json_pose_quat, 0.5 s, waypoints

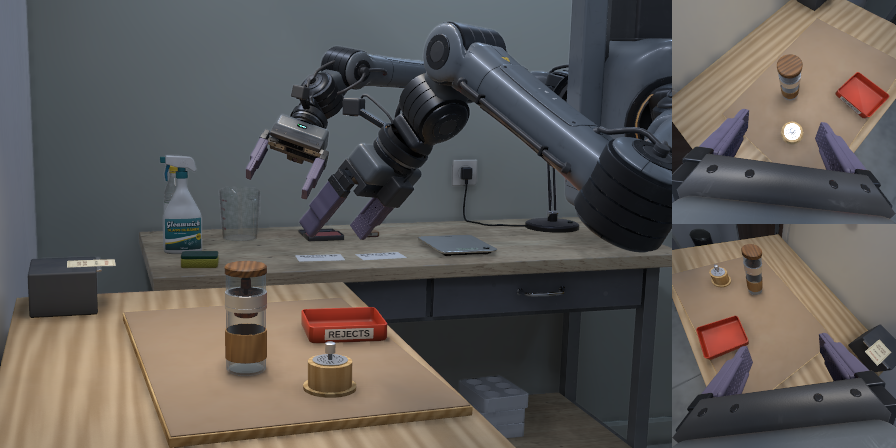R 555 -255 1293, 42 62 -66, 91 -30 29, 94. L 504 187 1296, 52 -36 -77, -72 -67 -18, 94. Base. Camera 660 1487 1544, -12 -98 -19, -99 12 1
{"right": {"position": [0.555, -0.255, 1.293], "rotation": [0.118, -0.702, -0.581, -0.395], "gripper": 0.094}, "left": {"position": [0.504, 0.187, 1.296], "rotation": [0.055, 0.849, -0.405, 0.334], "gripper": 0.094}, "base": [0.000, 0.000, 0.000]}

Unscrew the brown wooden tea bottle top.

{"right": {"position": [0.592, -0.087, 1.195], "rotation": [0.294, -0.628, -0.541, -0.476]}, "left": {"position": [0.580, 0.118, 1.279], "rotation": [0.006, 0.826, -0.542, 0.155]}}
